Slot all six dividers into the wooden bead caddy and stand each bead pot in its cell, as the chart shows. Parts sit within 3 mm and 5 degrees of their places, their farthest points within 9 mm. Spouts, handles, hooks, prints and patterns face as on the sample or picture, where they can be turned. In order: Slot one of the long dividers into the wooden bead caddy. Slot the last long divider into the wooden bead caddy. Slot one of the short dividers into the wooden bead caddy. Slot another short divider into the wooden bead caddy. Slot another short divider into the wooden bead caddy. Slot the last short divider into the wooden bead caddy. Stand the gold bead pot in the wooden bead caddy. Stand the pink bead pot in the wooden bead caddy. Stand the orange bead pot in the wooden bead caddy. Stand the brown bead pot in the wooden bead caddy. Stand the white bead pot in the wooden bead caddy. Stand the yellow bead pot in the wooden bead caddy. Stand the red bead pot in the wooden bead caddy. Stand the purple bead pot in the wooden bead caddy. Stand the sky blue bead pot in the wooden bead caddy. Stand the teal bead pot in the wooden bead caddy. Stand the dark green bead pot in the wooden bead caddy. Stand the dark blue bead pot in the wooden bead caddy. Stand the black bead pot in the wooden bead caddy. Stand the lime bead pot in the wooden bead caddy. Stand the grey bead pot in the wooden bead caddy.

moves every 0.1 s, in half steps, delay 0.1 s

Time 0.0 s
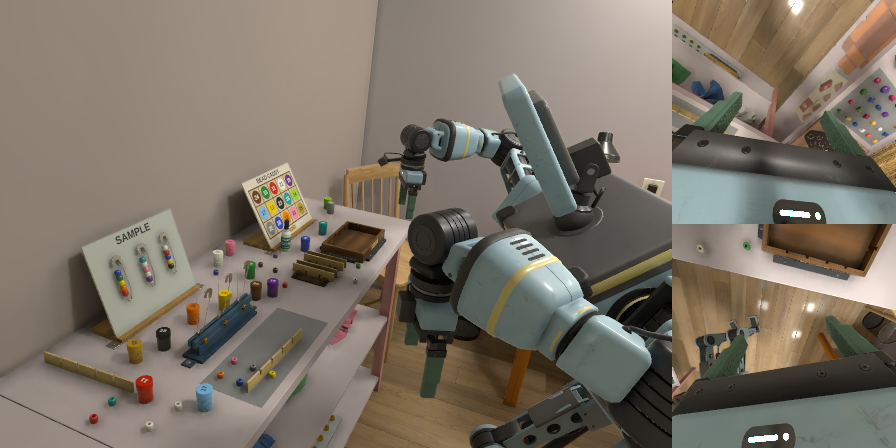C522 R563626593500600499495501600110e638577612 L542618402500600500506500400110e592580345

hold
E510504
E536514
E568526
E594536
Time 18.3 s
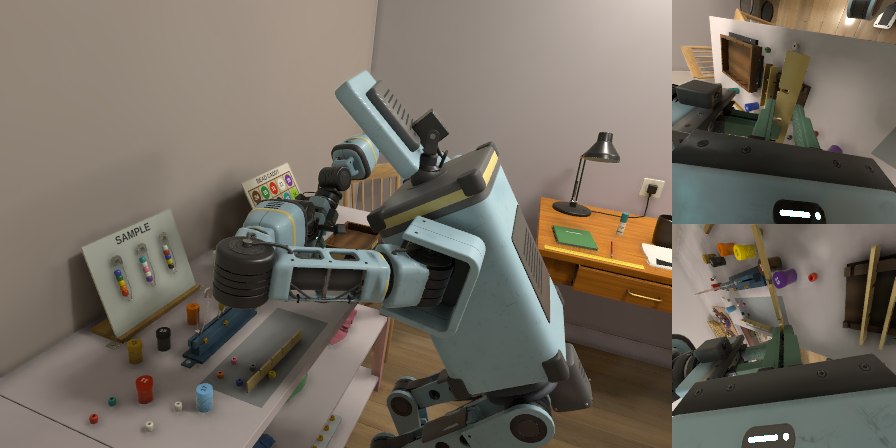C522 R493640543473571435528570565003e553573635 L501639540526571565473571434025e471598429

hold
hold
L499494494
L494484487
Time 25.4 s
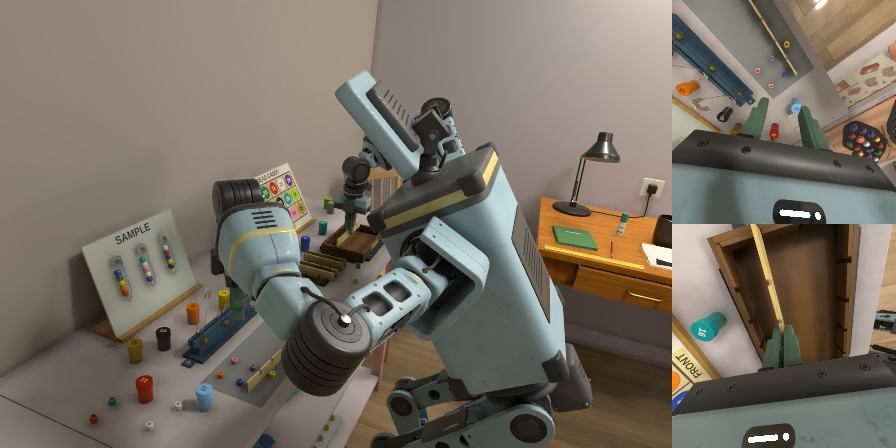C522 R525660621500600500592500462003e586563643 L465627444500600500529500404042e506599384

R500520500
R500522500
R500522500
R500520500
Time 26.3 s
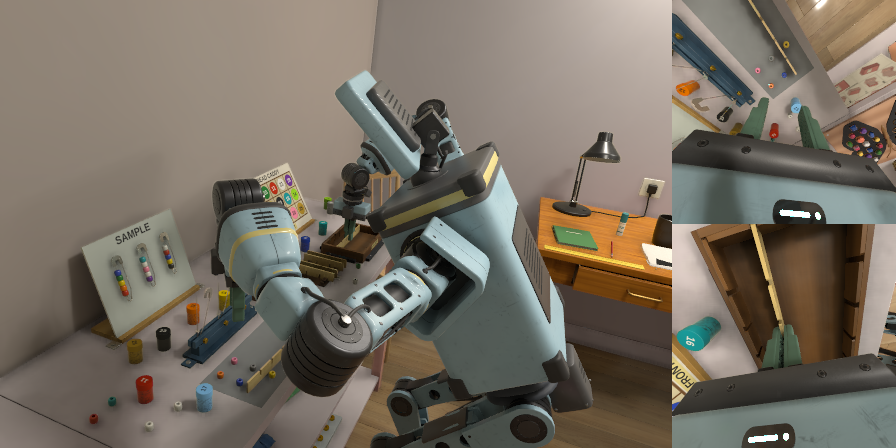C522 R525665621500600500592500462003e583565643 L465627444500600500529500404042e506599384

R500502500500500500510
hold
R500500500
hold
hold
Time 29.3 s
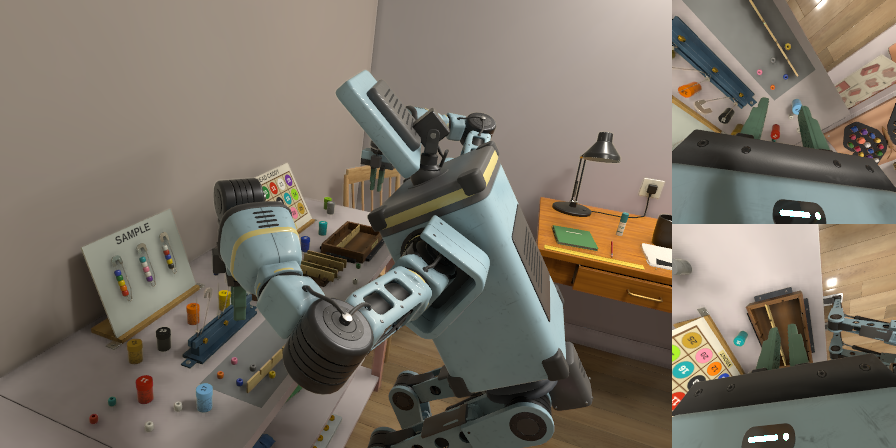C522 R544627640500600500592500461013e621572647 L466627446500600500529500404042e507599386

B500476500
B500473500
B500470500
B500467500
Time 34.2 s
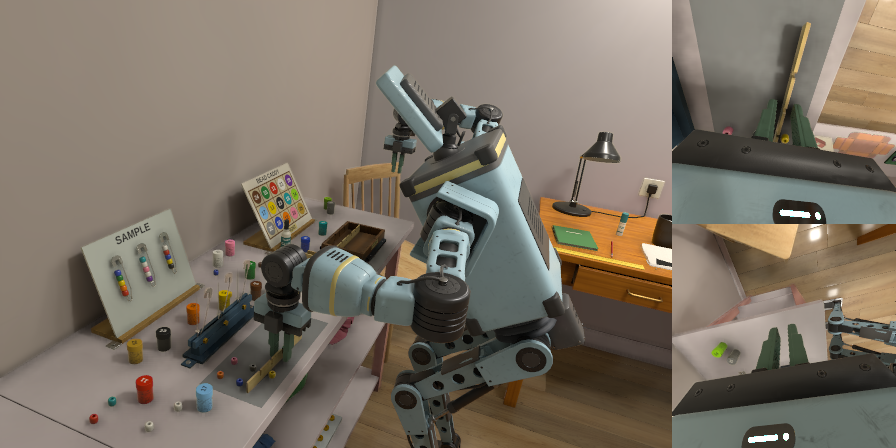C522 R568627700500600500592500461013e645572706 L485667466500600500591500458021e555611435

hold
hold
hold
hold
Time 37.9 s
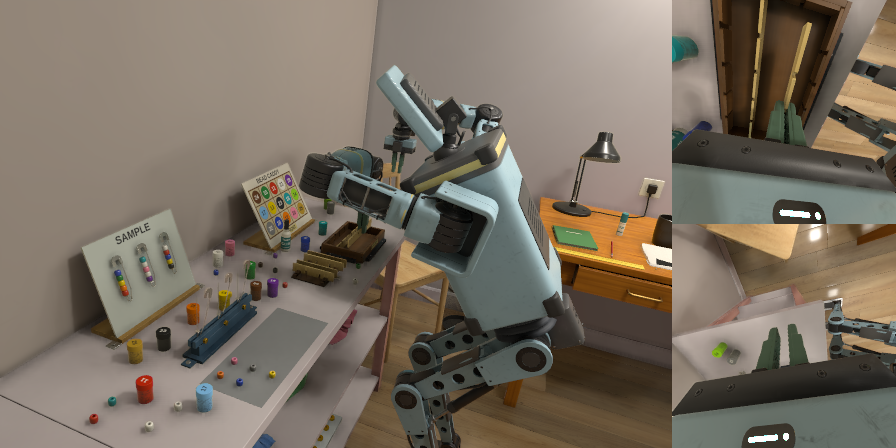C522 R568627700500600500592500461013e645572706 L534654616500600499593500462003e499590549

L500510514
L499504504
hold
hold
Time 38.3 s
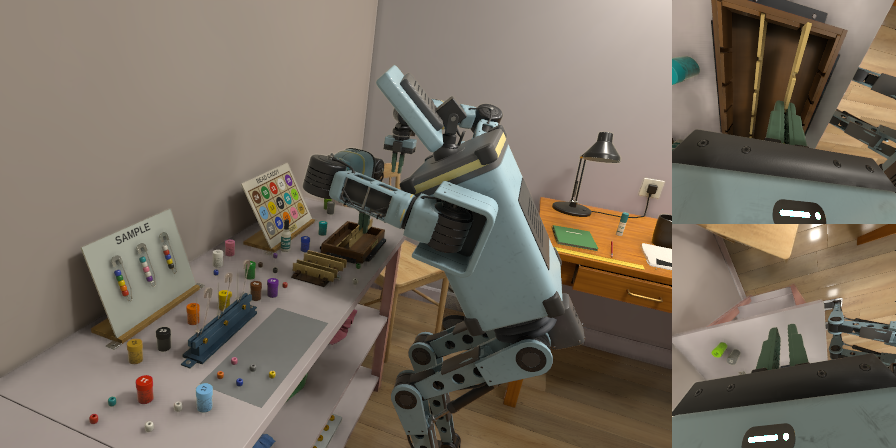C522 R568627700500600500592500461013e645572706 L535657621500600500593500462003e501592553

L498502502500498500500
L499506504
L500508502
L500510500
L500510500
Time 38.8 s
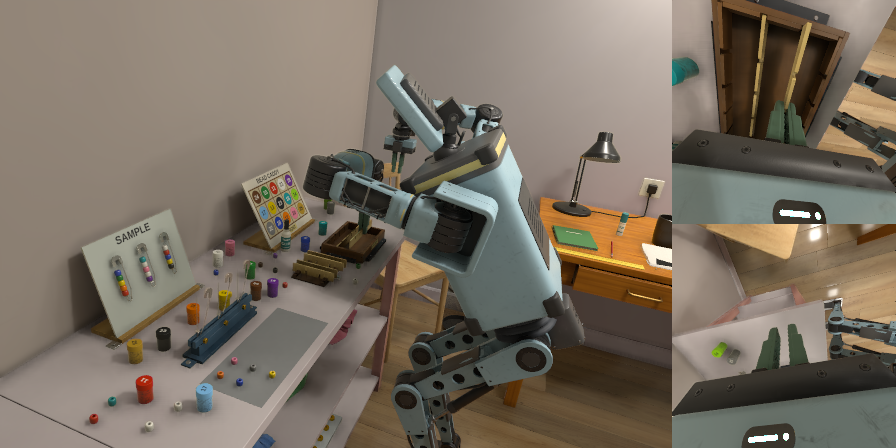C522 R568627700500600500592500461013e645572706 L535658622500600500593500463003e501593553

L500510500
hold
hold
L500504500
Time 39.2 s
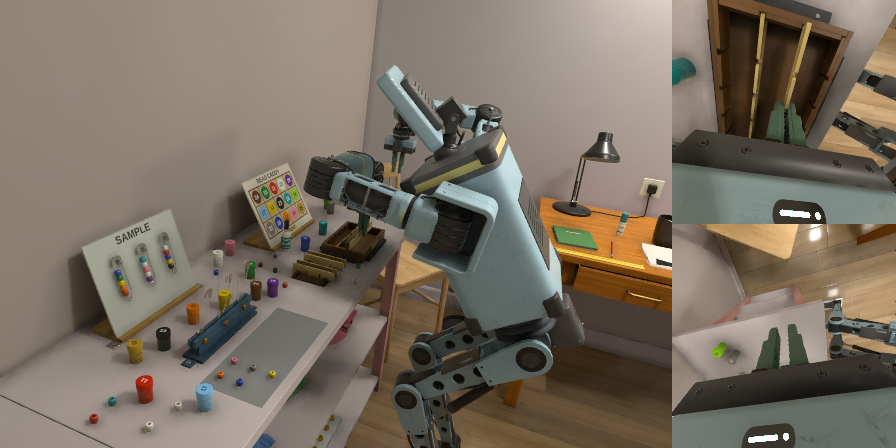C522 R568627700500600500592500461013e645572706 L535659622500600499593500463003e501593554

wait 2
L500510500
L500516498
L500520498
L500520498
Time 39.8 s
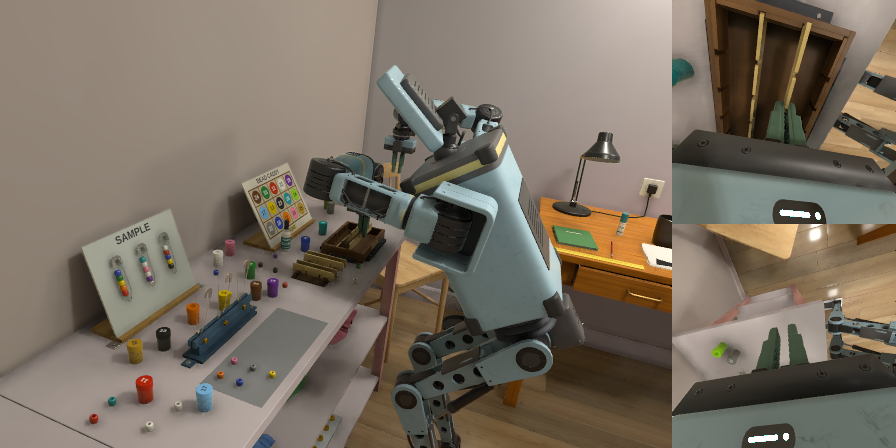C522 R568627700500600500592500461013e645572706 L535661622500600500593500463003e501594554

L500522500
L500520500
L500516500
L500512498
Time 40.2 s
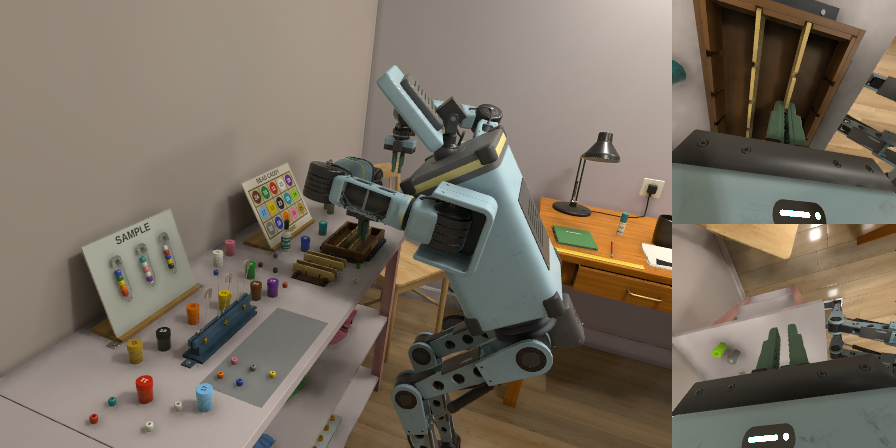C522 R568627700500600500592500461013e645572706 L535665622500600500593500463003e501596554

L500510498
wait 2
L500506498
L500502498498500500510
hold
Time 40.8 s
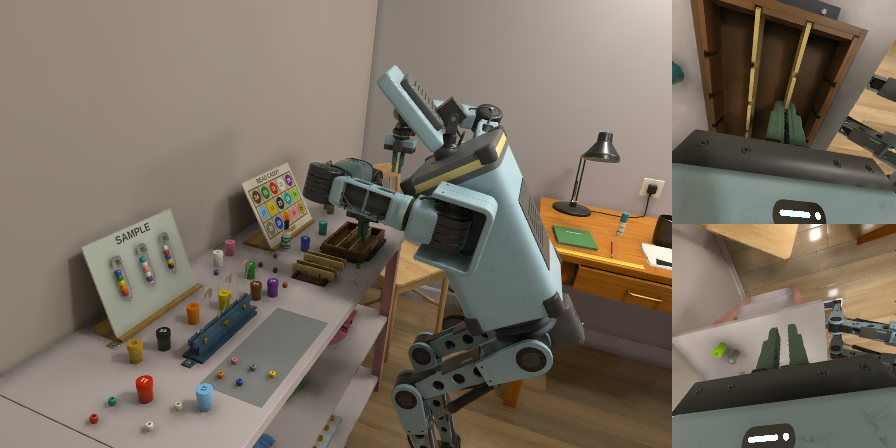C522 R568627700500600500592500461013e645572706 L535665622500600501593500463003e501597554

hold
hold
hold
hold
L498482500
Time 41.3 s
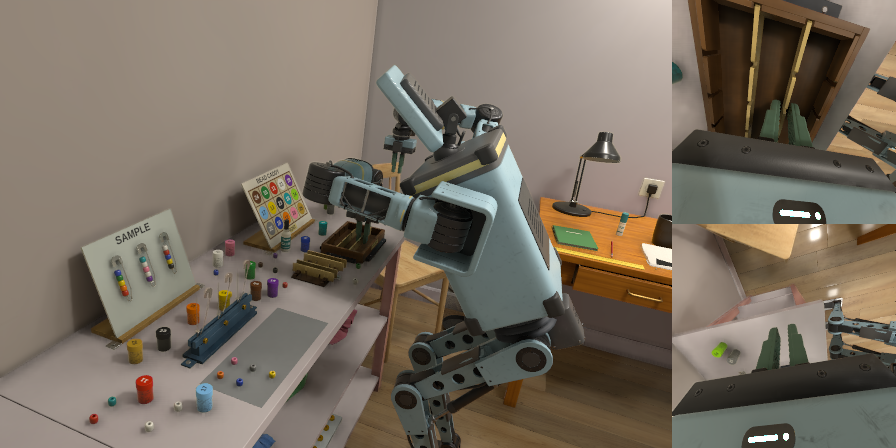C522 R568627700500600500592500461013e645572706 L535666622500600500593500463013e501597554

L496462501500496500500
L490444490500478500500
L479438475500458500500
L465448453500440500500e484458444
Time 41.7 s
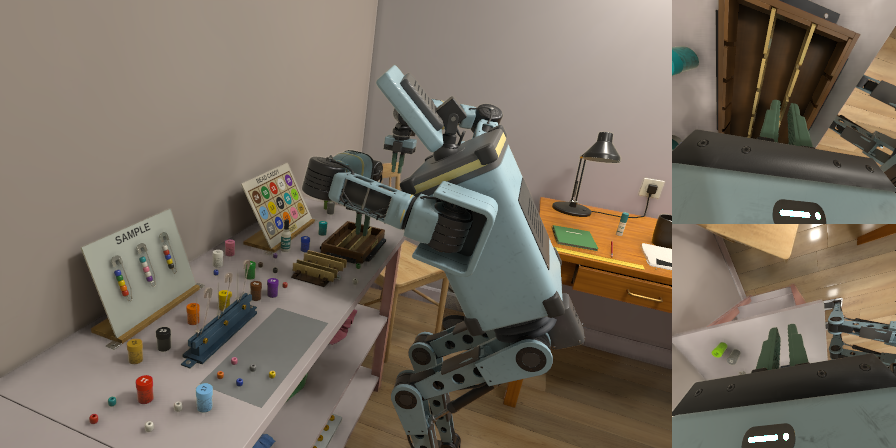C522 R568627700500600500592500461013e645572706 L534657620500600500596500473013e500593553

L454468437500428500500e479466427
L451484429500420500500e478480419
L451494431500416500500e482486422
L452500433498416500500e487488425
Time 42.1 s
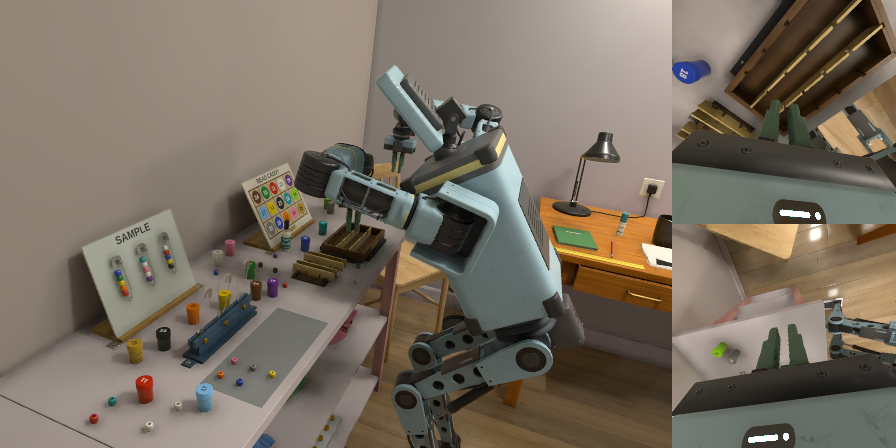C522 R568627700500600500592500461013e645572706 L524650607500600501596500527013e496586538

L452502433498418500500e490488422
L451506431500420498500e494492420
L451510431500426500500e496498421
L457512439498440500500
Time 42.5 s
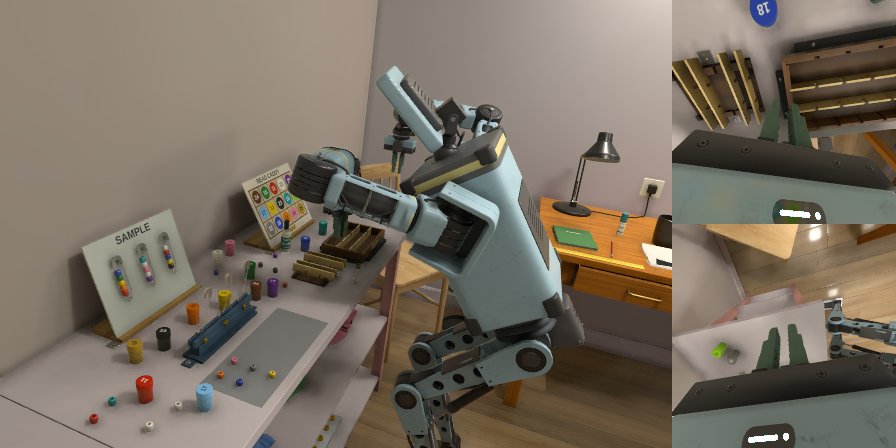C522 R568627700500600500592500461013e645573706 L513651593500600501564499577013e494584521

L465514449498454500500
L475516464498472500500
L486516478500486500500
L494512491
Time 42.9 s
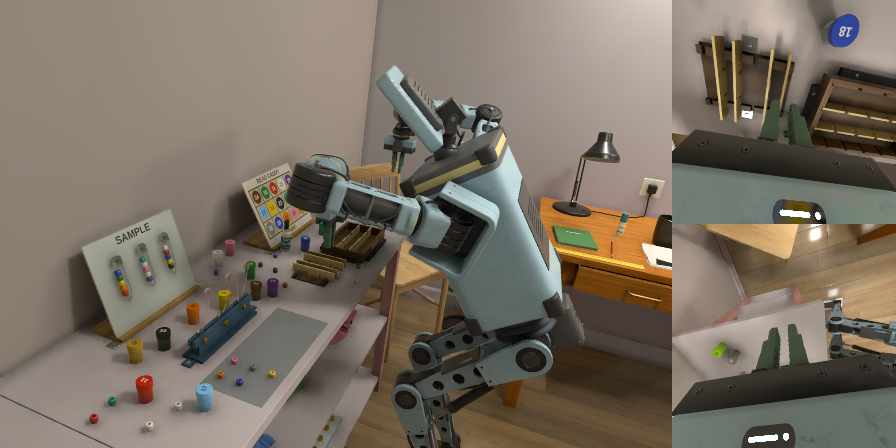C522 R568627700500600500592500461013e645572706 L507654583500600500539500592013e494585509

hold
L500500500
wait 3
L500500502
hold
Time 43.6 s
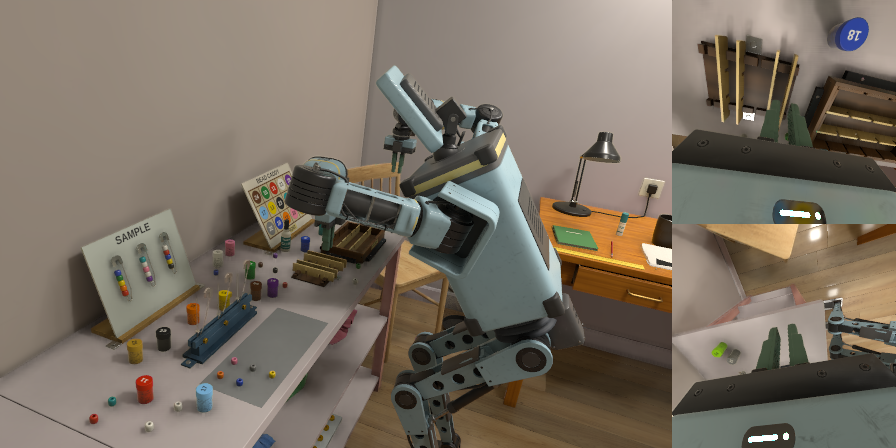C522 R568627700500600500592500461013e645572706 L506655582500600500538500593013e494586507

hold
hold
L500512500
L502526500500498500500
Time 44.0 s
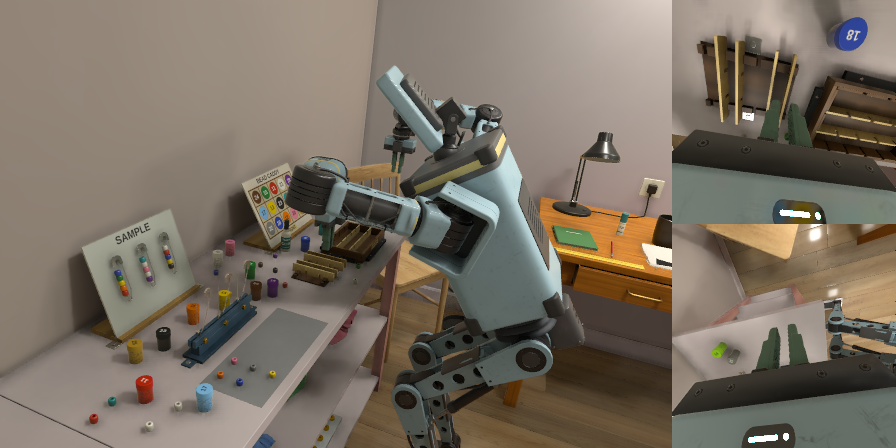C522 R568627700500600500592500461013e645572706 L506655582500600500538500593013e494586507

L504540499
L502542500
L502536500
L500522500
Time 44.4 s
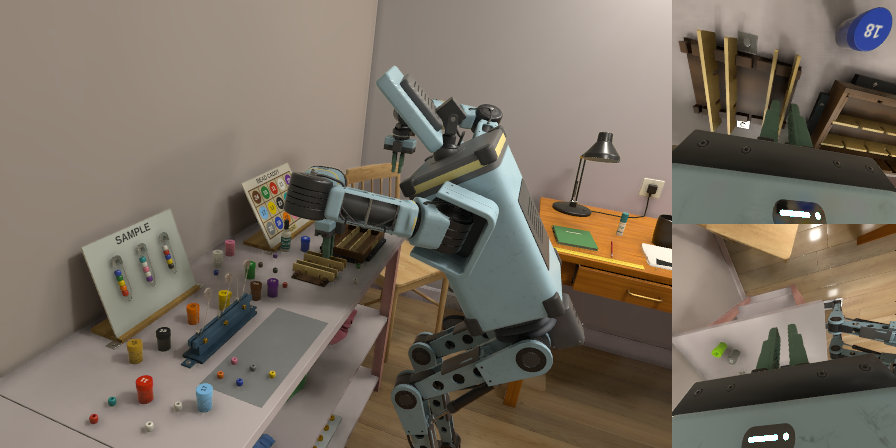C522 R568627700500600500592500461013e645572706 L507664582500600500537500593013e493590508

L500512500
hold
L500500500
L500498500500500500487
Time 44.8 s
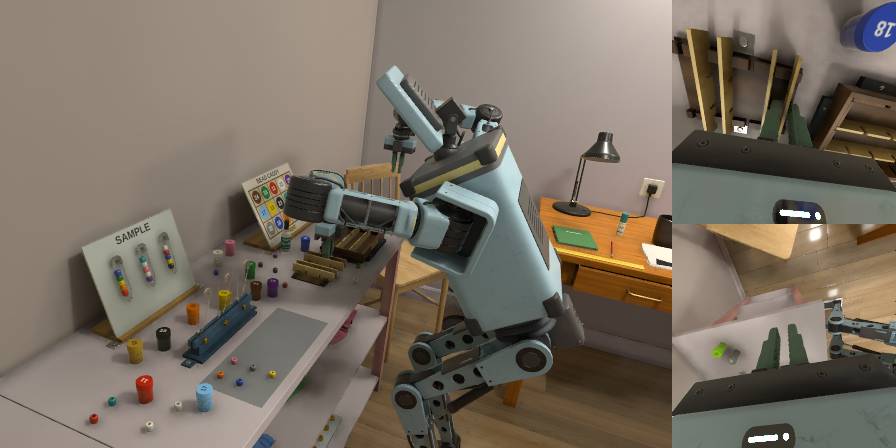C522 R568627700500600500592500461013e645572706 L507666582500600500537500593013e492592509

hold
hold
hold
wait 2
L500482500
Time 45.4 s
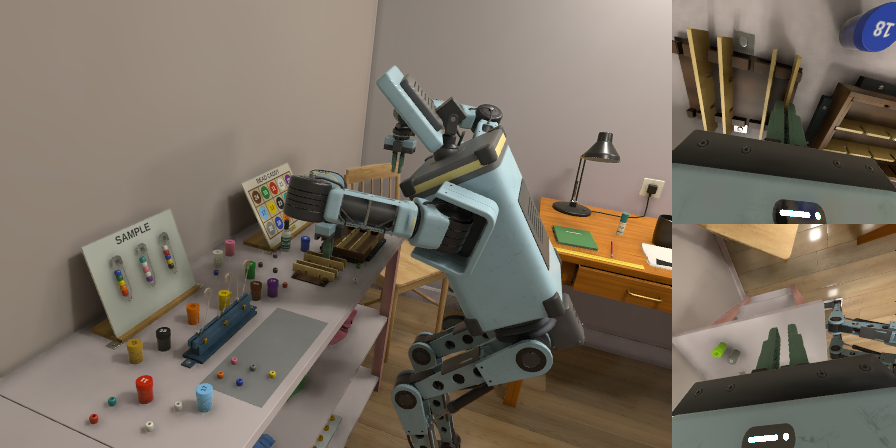C522 R568627700500600500592500461013e645572706 L507666582500600500537500593003e492592509

L500464502e506472499
L511444518
L528438542
L545456569
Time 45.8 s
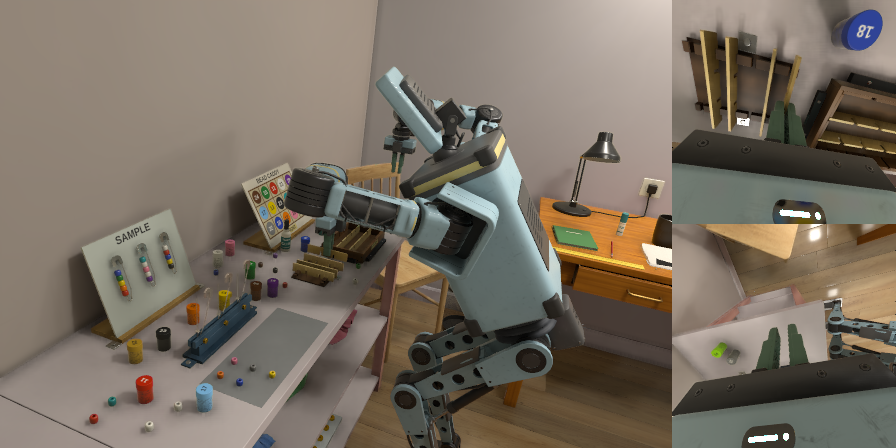C522 R568627700500600500592500461013e645573706 L508659584500600500537500593003e493587510

L556486586
L555506582
L544512565
L530516541
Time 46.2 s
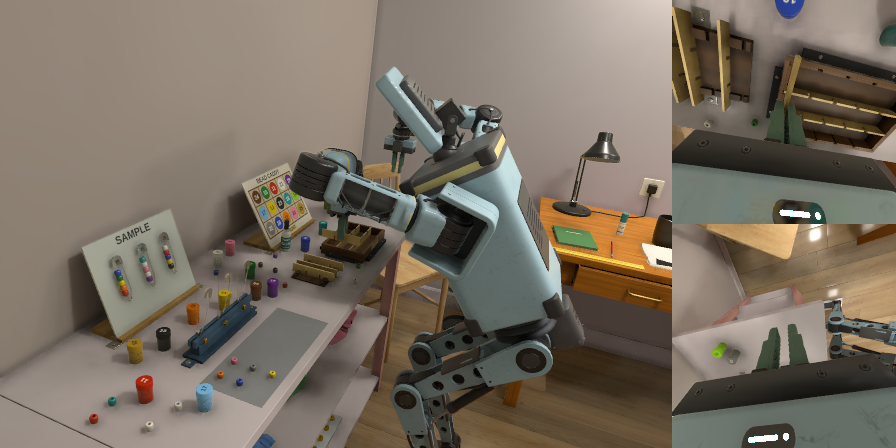C522 R568627700500600500592500461013e645573706 L518654600500600499537501593003e495584528

L516516524
L506510509
L500504502
hold
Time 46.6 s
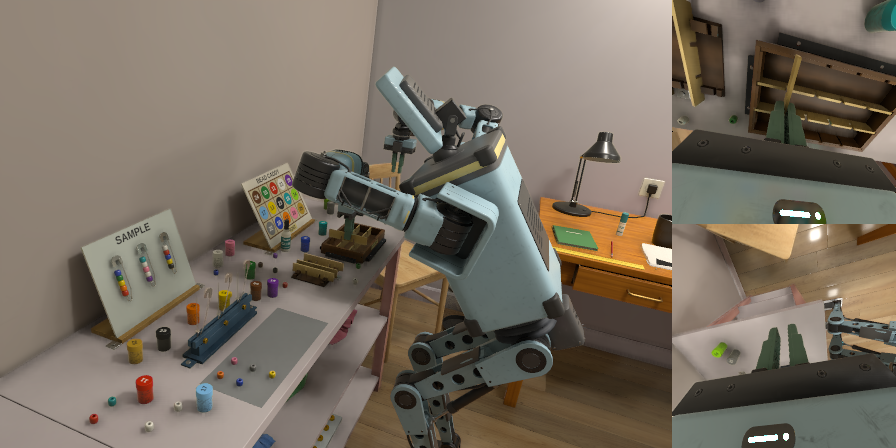C522 R568627700500600500592500461013e645573706 L523656606500600500537500593003e496586535

hold
L502504500
L504508499
L502510498e500498502
L500510498
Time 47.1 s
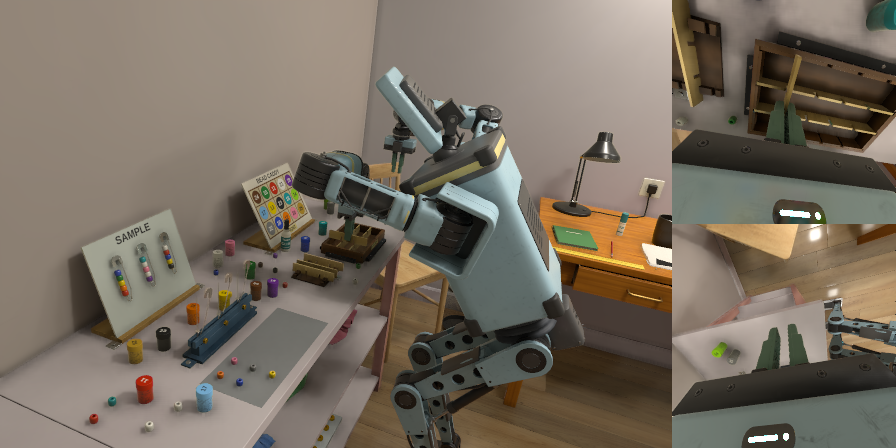C522 R568627700500600500592500461013e645573706 L523657606500600500537500593003e496587535

L500510500
L500512500
hold
hold
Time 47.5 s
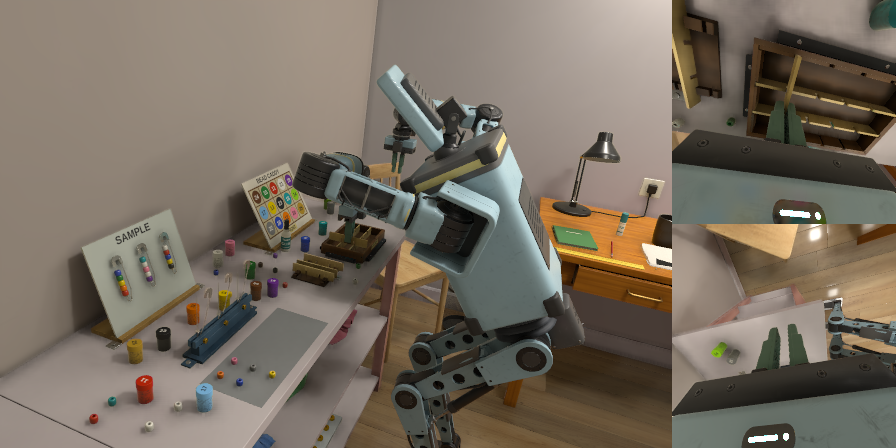C522 R568627700500600500592500461013e645572706 L523659606499600501537500593003e496586536

hold
L500500498
L500492498
hold
L500494500
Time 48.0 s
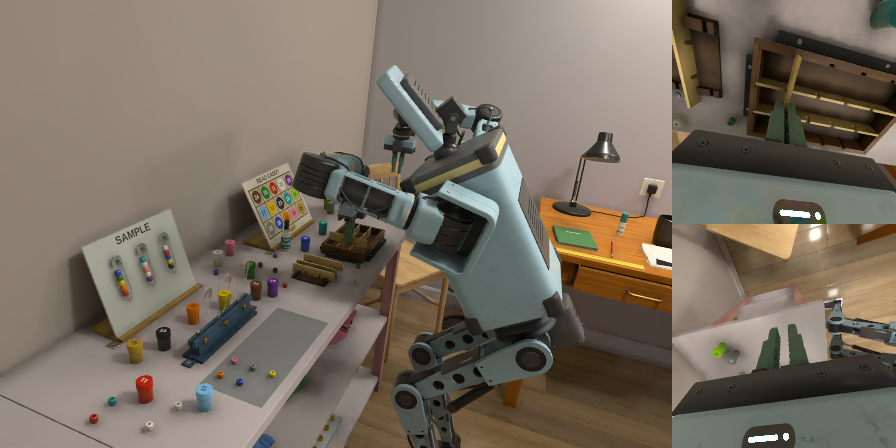C522 R568627700500600500592500461013e645572706 L523658606500600500537500593003e496586536

hold
hold
hold
L502498500
L502502500
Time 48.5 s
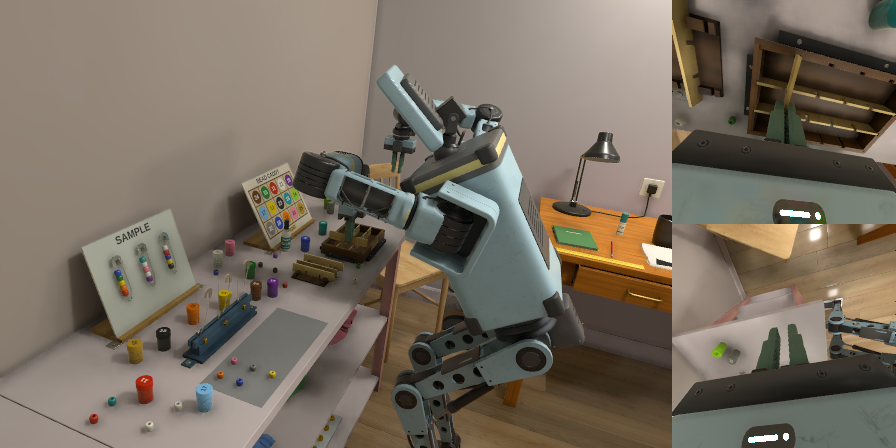C522 R568627700500600500592500461013e645572706 L523658606500600500537500593003e496586536

L502508500
L500512500
L500510500
hold
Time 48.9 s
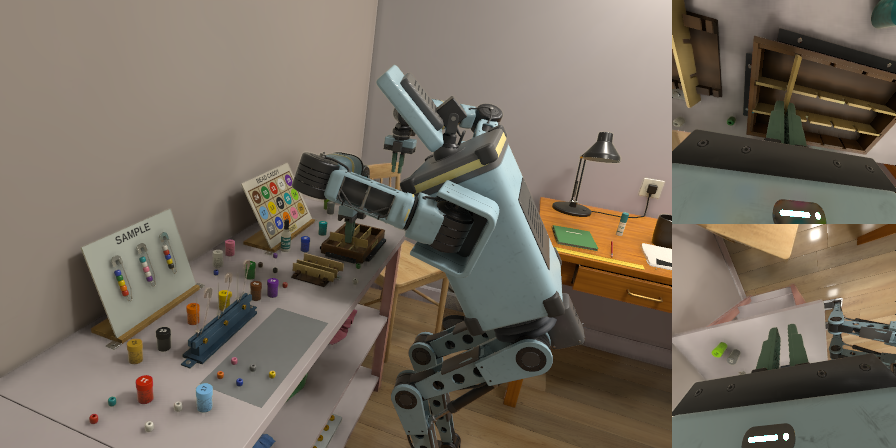C522 R568627700500600500592500461013e645572706 L523659606500600500537500593003e495587536

hold
hold
L500508498
L500516498
L500520498
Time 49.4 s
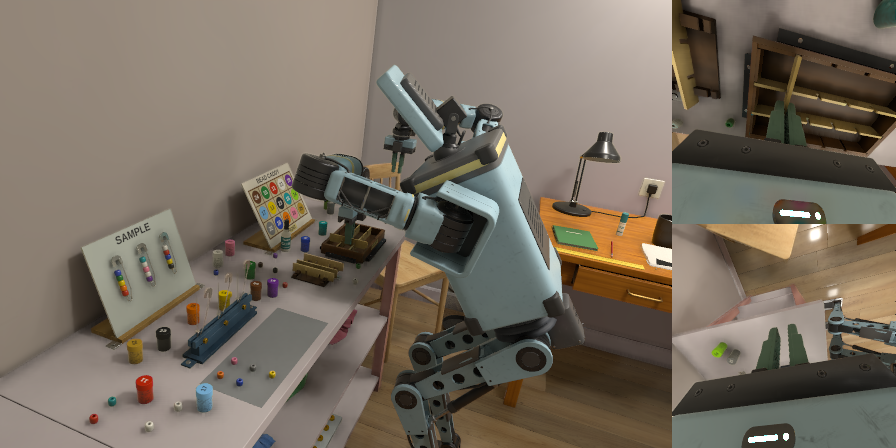C522 R568627700500600500592500461013e645572706 L523660606500600500537500593003e495587536

L500522500
L500522500
L500520498
L500516498
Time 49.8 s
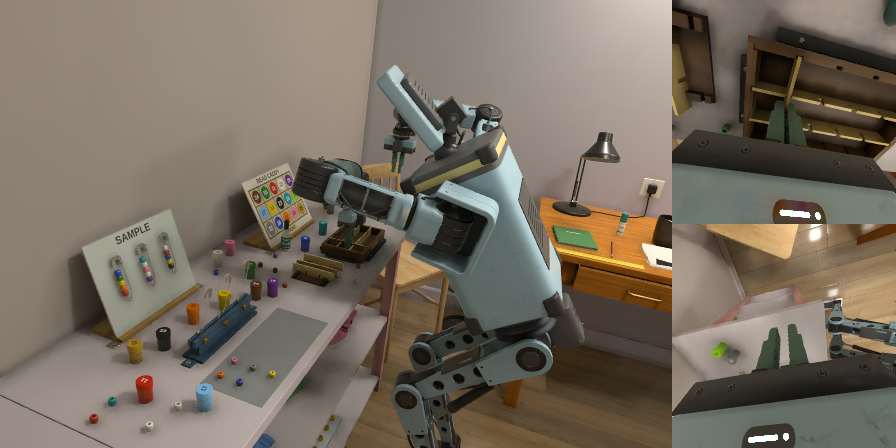C522 R568627700500600500592500461013e645572706 L523664606500600500537500593003e495590536

L500514498
hold
hold
L500506498
L500502498500500500510
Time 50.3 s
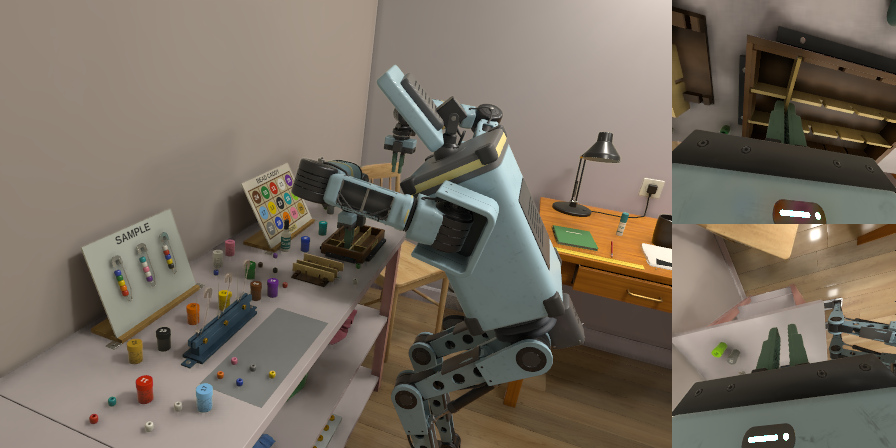C522 R568627700500600500592500461013e645572706 L523665606500600500537500593003e495590536

hold
L500500500
hold
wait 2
L498484500
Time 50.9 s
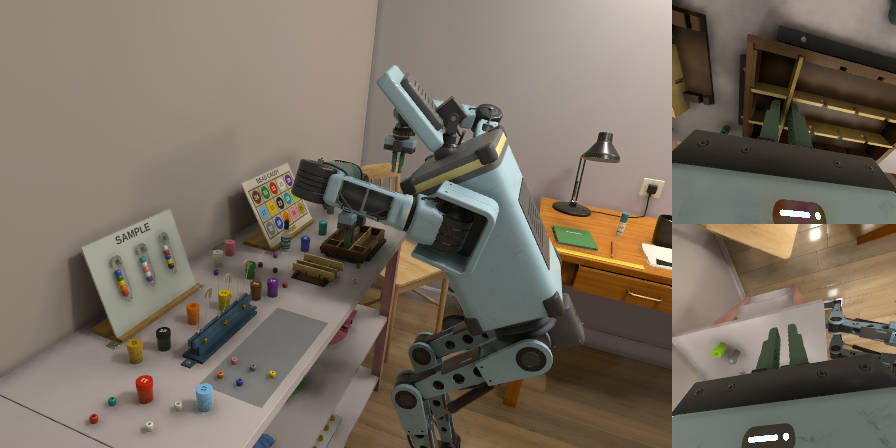C522 R568627700500600500592500461013e645572706 L523665606500600500537500593013e495590536

L496466501
L490446492
L481436475
L464448445e496468430
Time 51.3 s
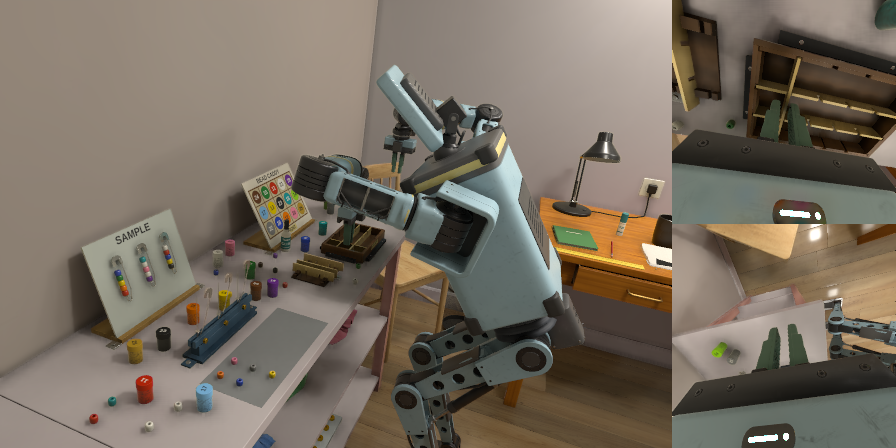C522 R568627700500600500592500461013e645572706 L522659605500600500537500593013e495587534

L451468419498502500500e494480406
L445490408e494500397
L448504412500502500500e499510401
L455512427e502514418
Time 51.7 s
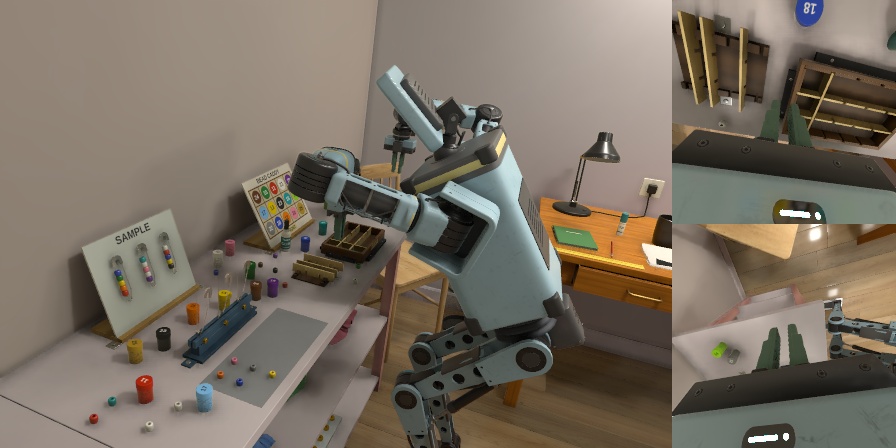C522 R568627700500600500592500461013e645572706 L513651590500600500538500593013e494583516

L466514443e504514440
L477518463e504510463
L488518480
L497510492
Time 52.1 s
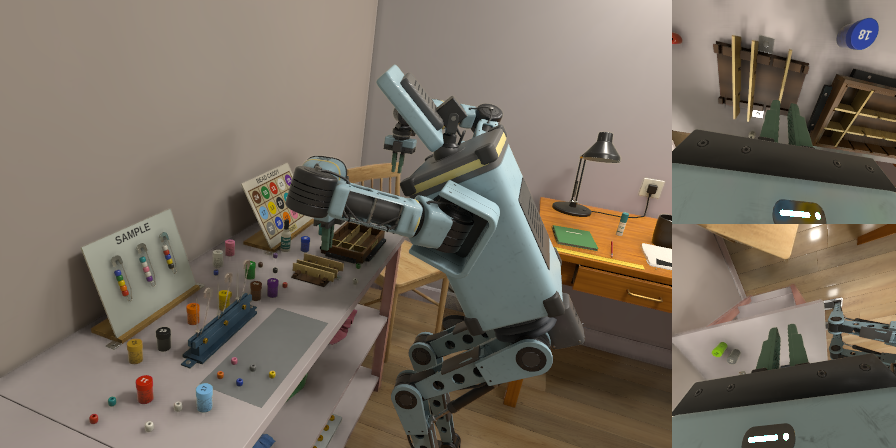C522 R568627700500600500592500461013e645572706 L505654577500600500538500592013e495586502

hold
L500502500
hold
hold
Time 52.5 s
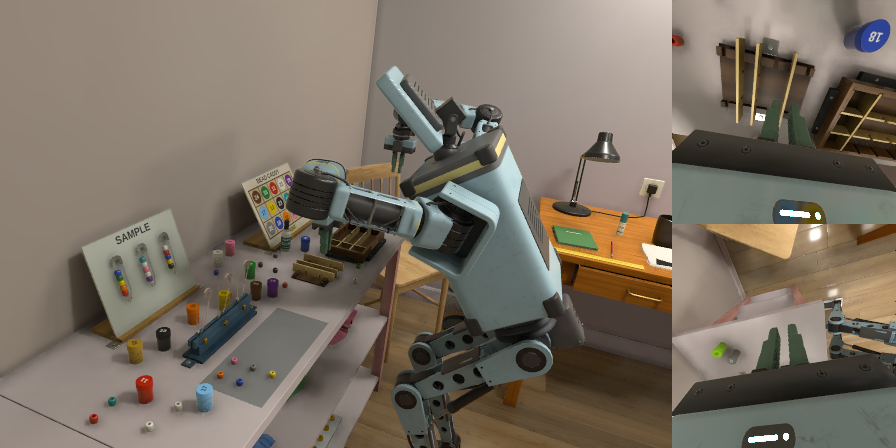C522 R568627700500600500592500461013e645572706 L505655576500600500538500592013e495587501

hold
L498512502
L497526505500498500500
L496540503
L498542500500498500500
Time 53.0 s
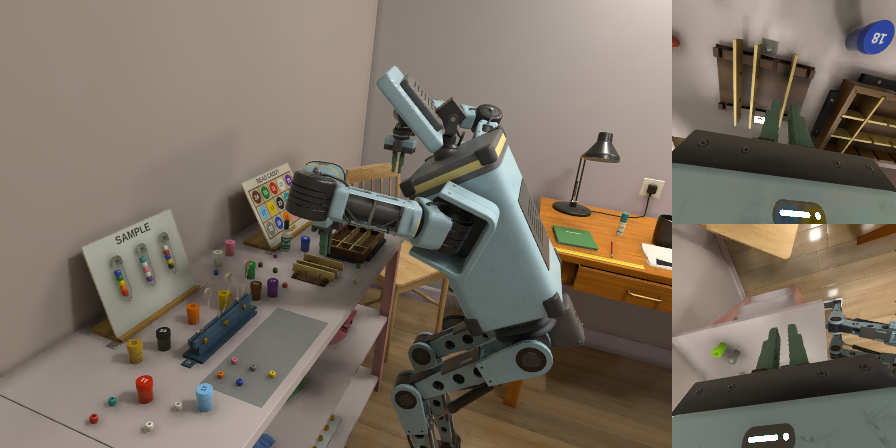C522 R568627700500600500592500461013e645572706 L504658577500600500538500593013e494588502

L500534500
L500524500
L500512500
hold
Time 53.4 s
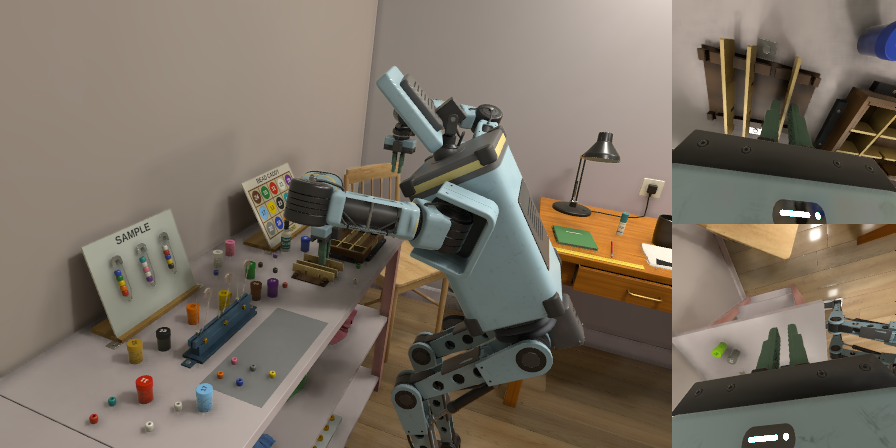C522 R568627700500600500592500461013e645572706 L504665577500600500537500593013e493592503

hold
L500500500500500500487
hold
hold
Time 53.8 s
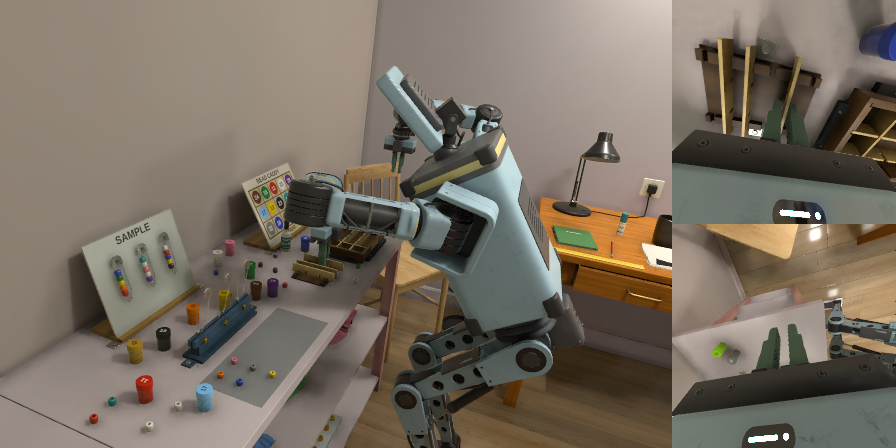C522 R568627700500600500592500461013e645572706 L504666577500600500537500593004e493592503

hold
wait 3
L500482500
L501460504
L512440522
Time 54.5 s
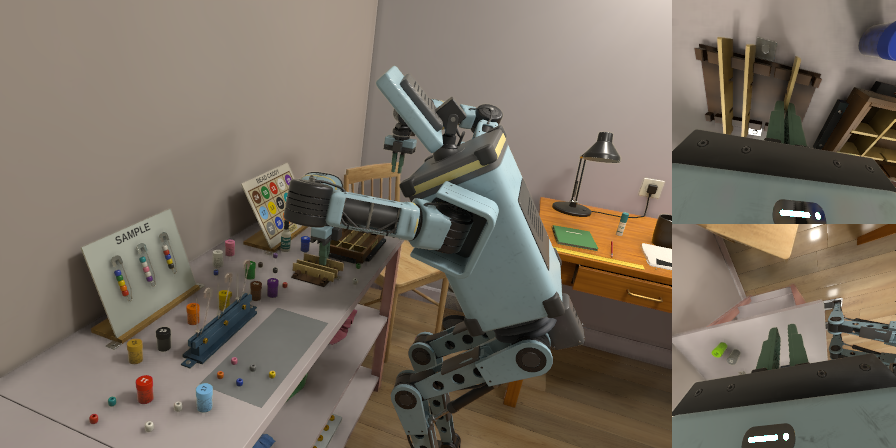C522 R568627700500600500592500461013e645573706 L504665577500600500537500593003e493592502

L527436548e503460550
L544452579e501464587
L557476604e504474617
L562498611500500500500
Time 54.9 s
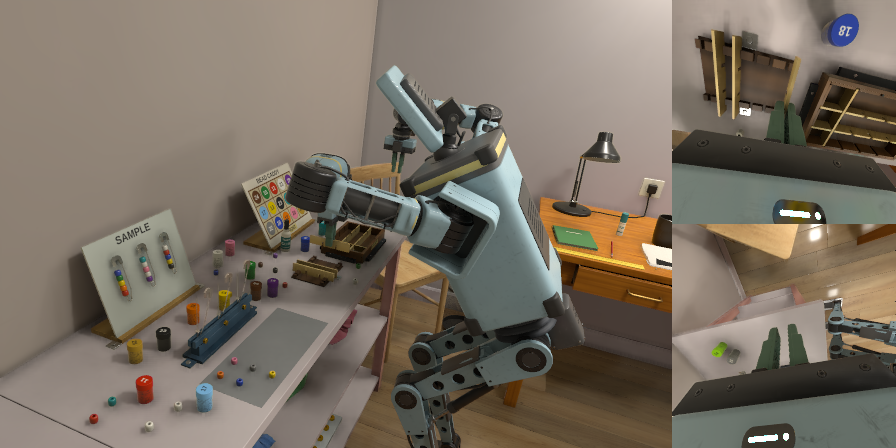C522 R568627700500600500592500461013e645572706 L509652586500600500537500593003e494585512

L560506607
L551514591
L541516572
L527518548
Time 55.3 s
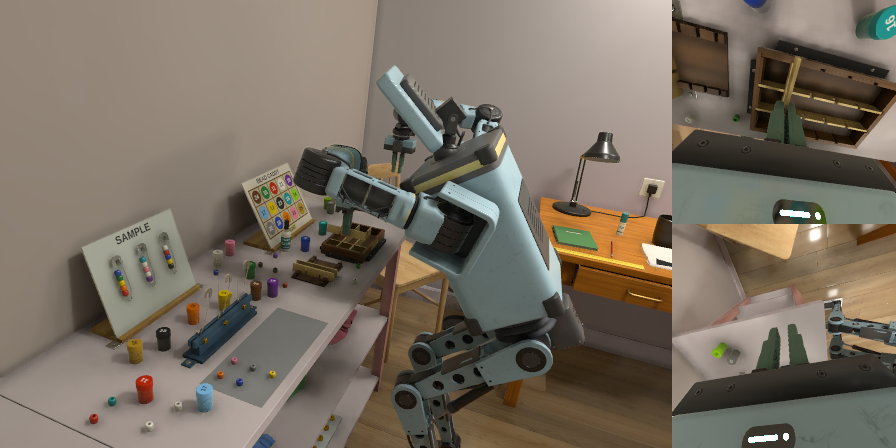C522 R568627700500600500592500461013e645572706 L522653609500600499537501593003e497584538

L515518526
L506512509
L500504502
hold
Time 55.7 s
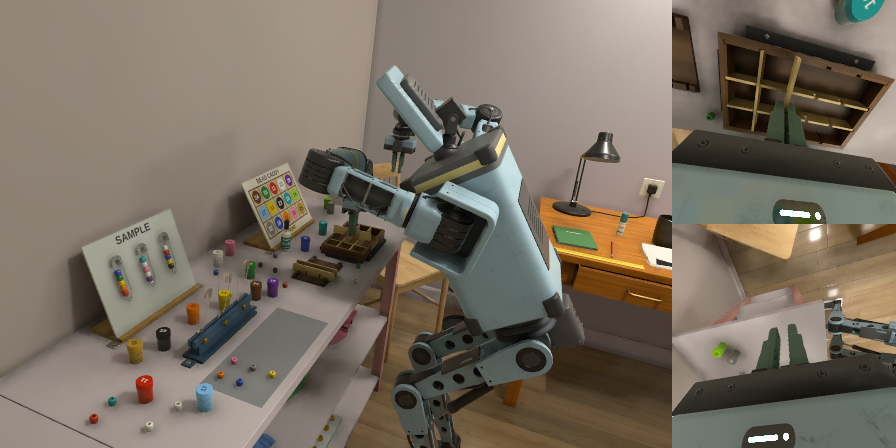C522 R568627700500600500592500461013e645572706 L526657616500600500537500593003e499587545

hold
L502504500
L504508499
L504510499
L502510500
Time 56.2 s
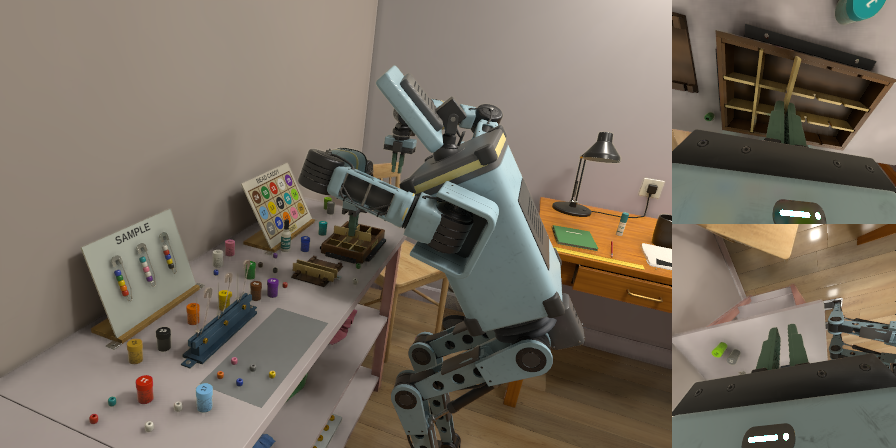C522 R568627700500600500592500461013e645572706 L526658616500600500537500593003e499587545

L502510500
L502510500
L500510500
hold
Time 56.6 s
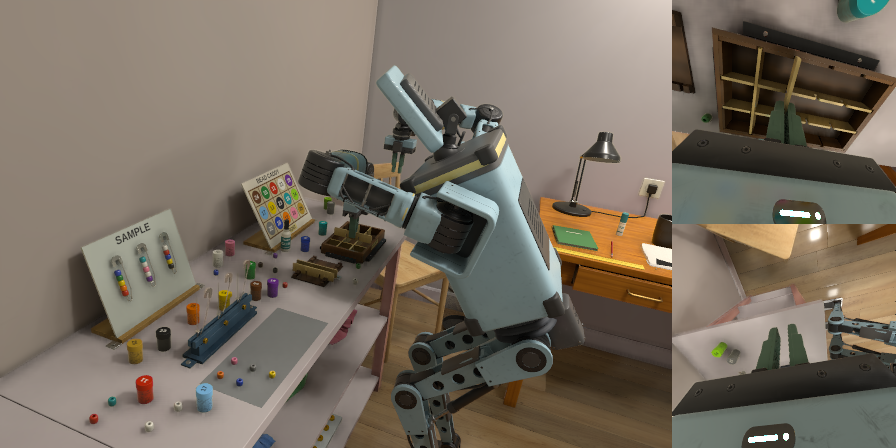C522 R568627700500600500592500461013e645572706 L527659616499600500537500593003e499588546

hold
L498500500
L498492500
hold
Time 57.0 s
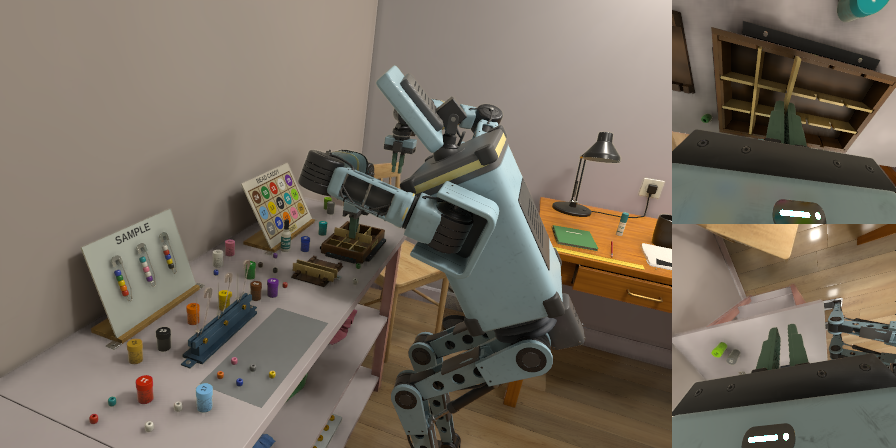C522 R568627700500600500592500461013e645572706 L527659616499600500537500593003e499588546

hold
L502498500
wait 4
L502500500
L502502500
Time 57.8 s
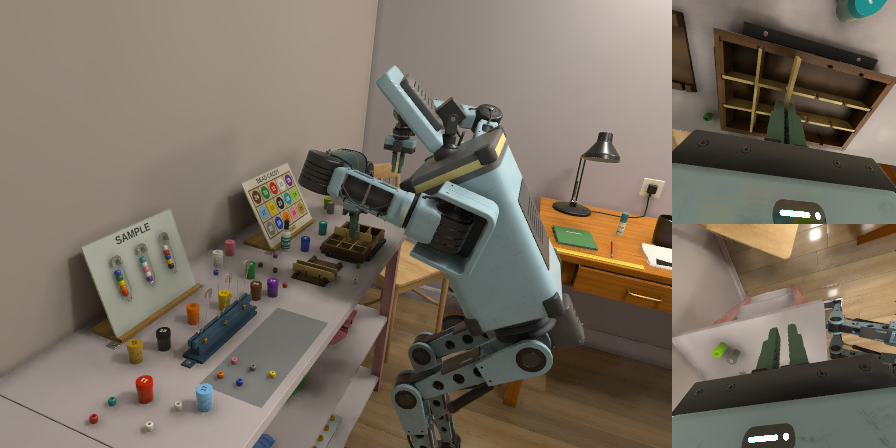C522 R568627700500600500592500461013e645572706 L527658616500600500537500593003e499587546

L502506500
L500510500
L500512500
hold
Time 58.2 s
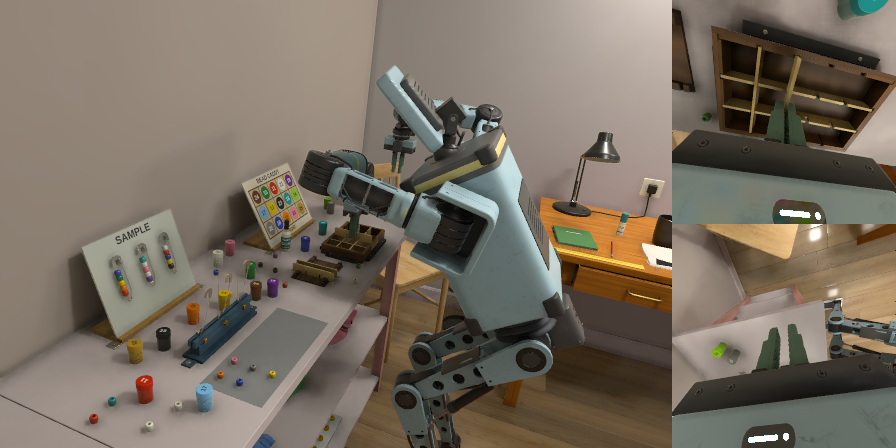C522 R568627700500600500592500461013e645572706 L527659616500600500537500593003e498588546

hold
hold
L500508500
L500514498
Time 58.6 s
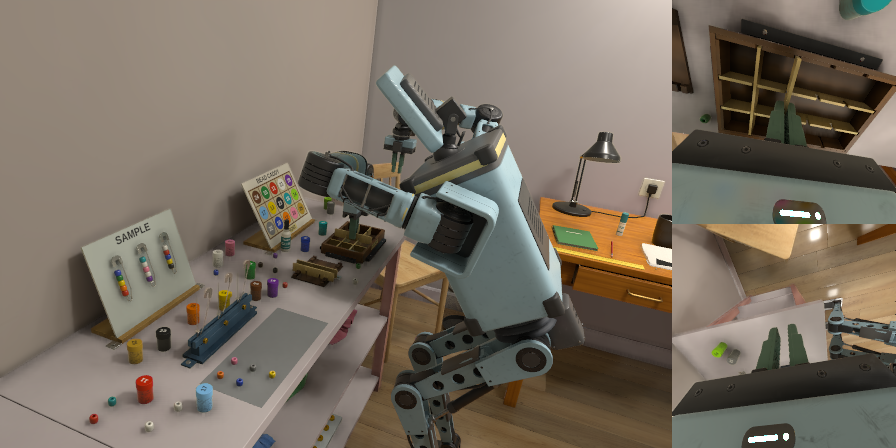C522 R568627700500600500592500461013e645572706 L527660616500600500537500593003e498588546

L500520498
L498520500
L500520500
L500518500
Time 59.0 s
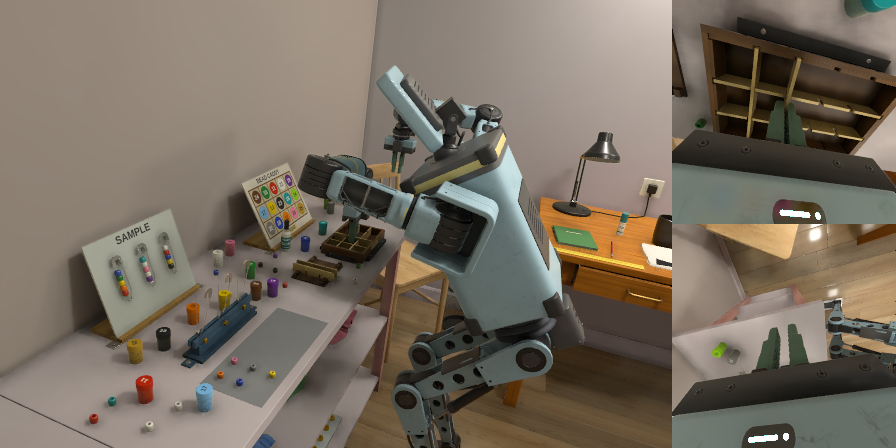C522 R568627700500600500592500461013e645572706 L527663616500600500537500593003e498590546

L500516500
L500514500
hold
hold
L500506498e503496504
